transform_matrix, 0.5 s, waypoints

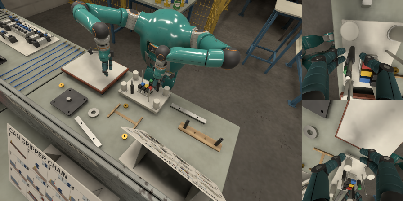R 487 -170 159, 0 -1 -100, -93 -38 1, 34, tips 0 -26 146, 12 25 147, -12 25 147. L 389 107 88, -5 1 -100, 99 -14 -5, 34, tips 0 26 146, 12 -25 147, -12 -25 146. Base. Camera 1024 277 765, -59 -19 -79, -40 91 8
right matrix: 0.376 -0.927 -0.003 0.487 -0.927 -0.376 -0.008 -0.170 0.006 0.006 -1.000 0.159; gripper: 0.034; thumb: 0.000 -0.026 0.146; index: 0.012 0.025 0.147; middle: -0.012 0.025 0.147
left matrix: 0.137 0.989 -0.054 0.389 0.991 -0.137 0.007 0.107 -0.001 -0.055 -0.999 0.088; gripper: 0.034; thumb: 0.000 0.026 0.146; index: 0.012 -0.025 0.147; middle: -0.012 -0.025 0.146
base: 0.000 0.000 0.000

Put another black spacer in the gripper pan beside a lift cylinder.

right matrix: 0.492 -0.871 0.005 0.489 -0.870 -0.492 -0.010 -0.022 0.011 0.001 -1.000 0.203; thumb: 0.000 -0.025 0.145; index: 0.012 0.026 0.147; middle: -0.012 0.026 0.147
left matrix: 0.213 0.976 -0.036 0.396 0.977 -0.213 0.008 0.128 0.000 -0.037 -0.999 0.179; thumb: 0.000 0.026 0.145; index: 0.012 -0.026 0.147
